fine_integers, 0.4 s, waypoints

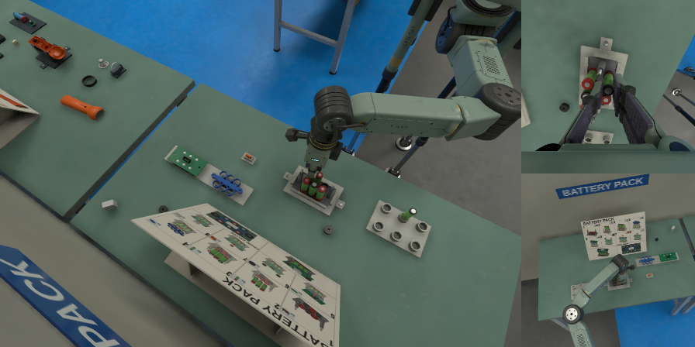R 788 -190 87, 1 -1 -100, -99 -16 -1, 16. Base. Camera 1145 -117 757, -37 -25 -90, -52 85 -3
78779,-18990,8704,-23930,20323,-195,1567,0,0,0

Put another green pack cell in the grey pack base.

78762,-19003,7684,-23926,20324,-190,2587,1,1,0
